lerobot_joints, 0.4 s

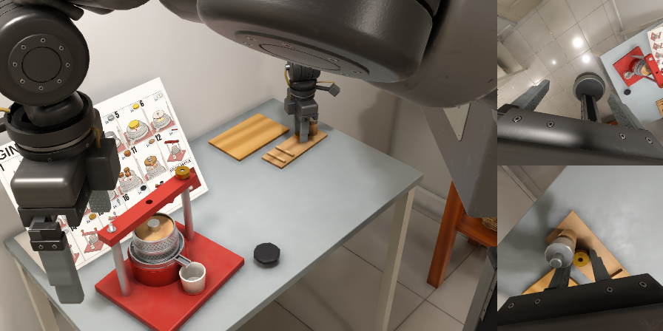R joints 53 72 -121 80 -22 -2 83, 267 -619 24, 1 0 -100, -30 95 -1, 35. L joints 131 29 -127 95 -72 33 150, 547 283 518, 0 0 -100, 0 -100 0, 110. Torso joints 938. Base. Camera 375 672 909, 2 -79 -61, -100 -1 -2
{"right_j1.pos": 52.8, "right_j2.pos": 72.0, "right_j3.pos": -121.2, "right_j4.pos": 80.0, "right_j5.pos": -22.2, "right_j6.pos": -1.8, "right_j7.pos": 82.9, "right_grip.pos": 32, "left_j1.pos": 130.5, "left_j2.pos": 28.9, "left_j3.pos": -126.8, "left_j4.pos": 95.0, "left_j5.pos": -72.4, "left_j6.pos": 33.3, "left_j7.pos": 149.9, "left_grip.pos": 100, "t1.pos": 938.5, "forward.pos": 0.0, "left.pos": 0.0, "turn_left.pos": 0.0}

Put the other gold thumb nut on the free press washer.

{"right_j1.pos": 53.6, "right_j2.pos": 72.5, "right_j3.pos": -121.1, "right_j4.pos": 80.9, "right_j5.pos": -23.3, "right_j6.pos": -2.2, "right_j7.pos": 82.6, "right_grip.pos": 19, "left_j1.pos": 130.5, "left_j2.pos": 28.9, "left_j3.pos": -126.8, "left_j4.pos": 95.0, "left_j5.pos": -72.4, "left_j6.pos": 33.3, "left_j7.pos": 149.9, "left_grip.pos": 100, "t1.pos": 938.6, "forward.pos": 0.0, "left.pos": -0.1, "turn_left.pos": 0.0}
